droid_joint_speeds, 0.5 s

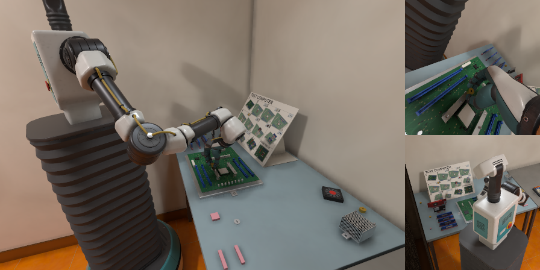R joints 1 46 94 85 -89 -82, 346 -363 56, 0 4 -100, 6 100 4, 14, tips 15 32 124, 24 60 126, 7 62 126, -10 40 66, -22 39 59. Torso joints 424. Base. Camera -132 -881 510, 58 70 -41, 75 -66 -6

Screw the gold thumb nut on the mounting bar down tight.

[-0.61, 0.35, 0.45, -0.12, 1.17, 1.14, 1.00, 0.003, 0.019, -0.005, -0.002, -0.012, -0.003, -0.001, -0.008, -0.004, 0.000, 0.000, -0.004, 0.002, -0.001, -0.004, 0.000, 0.000, 0.000, 0.000]
